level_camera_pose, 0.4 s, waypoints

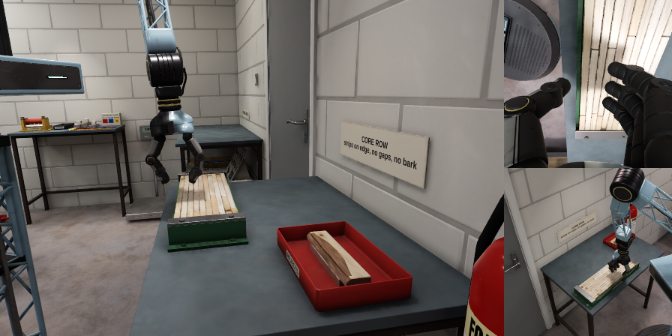R -209 216 886, 5 100 1, 98 -5 18, 52, tips 0 -38 176, 30 37 178, 0 36 178, -30 36 179. Camera 336, -1 22 97, 100 3 0
R448554472505600501598495518052t500500500i500500500m500500500r500500500

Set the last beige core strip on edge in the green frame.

R456542475525596510595474517083t500483500i500517500m500517500r500517500
